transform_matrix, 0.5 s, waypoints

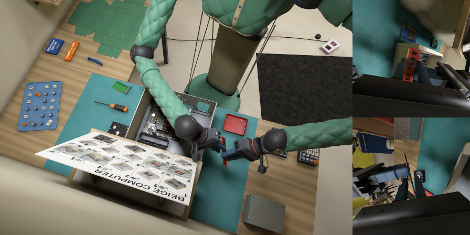R 627 310 230, -24 70 -68, 53 -49 -69, 18. L 638 348 228, 53 -49 -69, 24 -70 67, 29. Base. Camera 901 297 1138, -28 -23 -93, -60 80 -1
right matrix: 0.814 0.530 -0.238 0.627 0.523 -0.491 0.697 0.310 0.253 -0.692 -0.676 0.230; gripper: 0.018
left matrix: 0.815 0.235 0.530 0.638 0.520 -0.699 -0.490 0.348 0.255 0.675 -0.693 0.228; gripper: 0.029
base: 0.000 0.000 0.000

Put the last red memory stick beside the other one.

right matrix: 0.818 0.525 -0.238 0.626 0.518 -0.489 0.702 0.313 0.252 -0.697 -0.672 0.228
left matrix: 0.815 0.235 0.529 0.638 0.520 -0.700 -0.490 0.347 0.255 0.675 -0.693 0.228; gripper: 0.000
